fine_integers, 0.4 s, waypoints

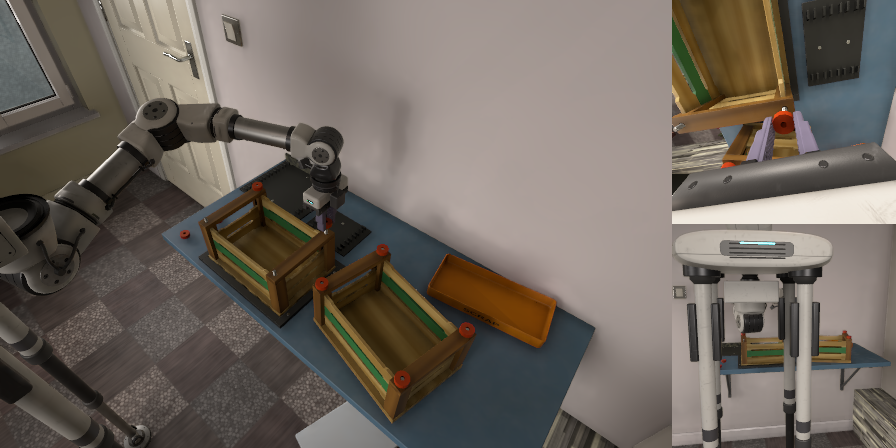R 762 -249 189, 1 1 -100, 100 5 1, 27. Base. Camera 243 -721 873, 54 46 -70, 65 -76 1
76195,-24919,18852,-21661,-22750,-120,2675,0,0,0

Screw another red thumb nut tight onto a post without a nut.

76368,-24612,17851,-21659,-22749,-119,0,3,2,-1
